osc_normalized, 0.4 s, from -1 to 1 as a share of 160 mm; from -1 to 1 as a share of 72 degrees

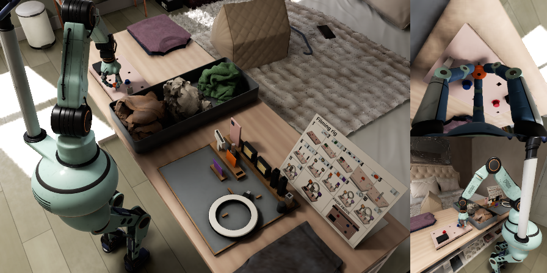R 372 266 878, 2 1 -100, 4 100 2, 23, tips 0 -17 146, 16 10 146, -20 10 147. Base. Camera -498 -999 2098, 53 42 -74, 62 -78 -1

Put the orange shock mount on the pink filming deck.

[-0.007, -0.003, -0.052, 0.008, -0.021, 0.000, 0.89, 0.000, 0.000, 0.000, 0.000, 0.000, 0.000, 0.000, 0.000, 0.000, 0.000, 0.000, 0.000]
